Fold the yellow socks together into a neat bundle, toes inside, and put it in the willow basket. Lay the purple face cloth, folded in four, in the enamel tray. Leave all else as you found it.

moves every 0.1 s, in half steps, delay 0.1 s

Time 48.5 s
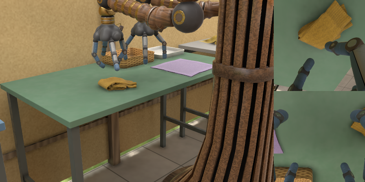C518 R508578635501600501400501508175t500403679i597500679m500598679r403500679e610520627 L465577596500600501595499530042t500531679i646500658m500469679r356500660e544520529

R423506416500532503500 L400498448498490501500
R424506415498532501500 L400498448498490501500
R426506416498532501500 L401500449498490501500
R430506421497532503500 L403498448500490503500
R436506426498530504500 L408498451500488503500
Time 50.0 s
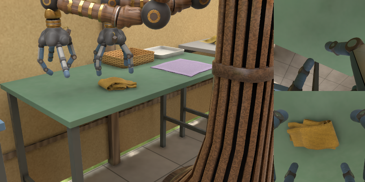C518 R475581599500600500418501557175t500403679i597500679m500598679r403500679e575508627 L419576572500600500589500545042t500531679i646500658m500469679r356500660e520519551

L503498500
hold
hold
hold
R511522507
R518546516
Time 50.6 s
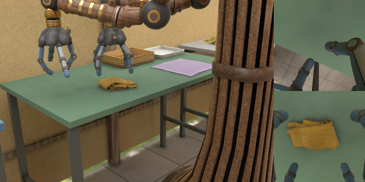C518 R475583600500600500418501557175t500403679i597500679m500598679r403500679e576508627 L419576572500600500589500545042t500531679i646500658m500469679r356500660e520519551

R521560519501498502500
R517562514
R512560508 L503500500
R505552503
R503540500
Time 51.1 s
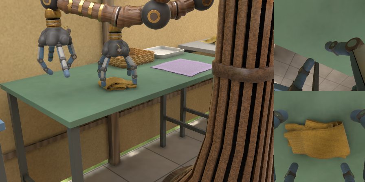C518 R478597603500600500417500556175t500403679i597500679m500598679r403500679e578509627 L419576572500600500589500545042t500531679i646500658m500469679r356500660e520519551

R503528500
R503514500
hold
hold
Rt500506500i498500500m500498500r501500500
